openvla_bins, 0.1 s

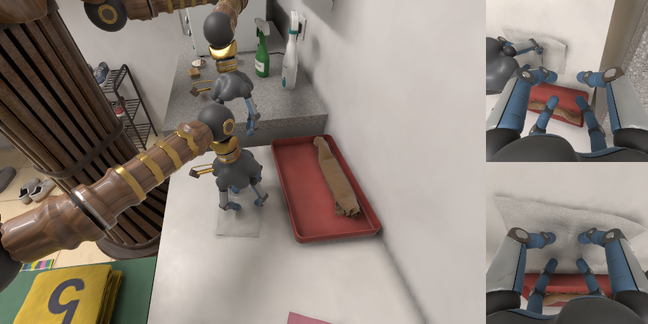R 10 101 687, 24 66 71, 62 -67 41, 66, tips 0 -43 179, 42 0 178, 0 43 178, -43 0 178. L -8 -103 721, 19 86 48, -73 -20 65, 59, tips 0 40 178, 40 0 179, 0 -39 179, -39 0 179. Base. Camera 1419, -5 -68 -74

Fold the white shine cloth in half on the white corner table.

129 127 128 128 128 128 98 128 126 128 130 128 128 128 131 128 125 128 128 128 128 128 128 128 128 78 128 128 128 128 128 128 128 128 128 128 128 128 128 128 128
